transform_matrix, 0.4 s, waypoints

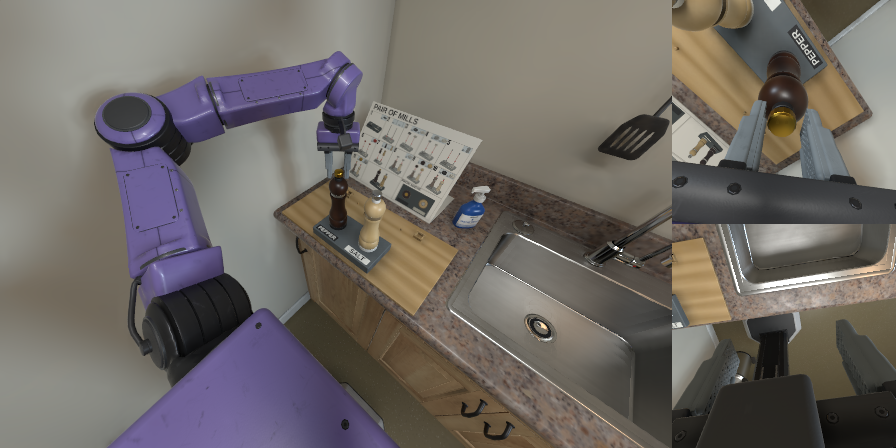R 553 -199 487, 0 0 -100, 0 -100 0, 94. L 484 370 252, 1 0 -100, -62 79 0, 34. Base. Head 41 49. Camera 109 52 603, 50 43 -75, 66 -75 0
right matrix: 1.000 0.001 0.002 0.553 0.001 -1.000 -0.001 -0.199 0.002 0.001 -1.000 0.487; gripper: 0.094
left matrix: -0.786 -0.618 0.006 0.484 -0.618 0.786 0.001 0.370 -0.005 -0.003 -1.000 0.252; gripper: 0.034
base: 0.000 0.000 0.000
head: 0.716 0.849

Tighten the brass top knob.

right matrix: 1.000 0.001 0.002 0.552 0.001 -1.000 0.000 -0.199 0.002 0.000 -1.000 0.487
left matrix: -0.088 -0.996 0.000 0.484 -0.996 0.088 0.006 0.370 -0.006 0.001 -1.000 0.252
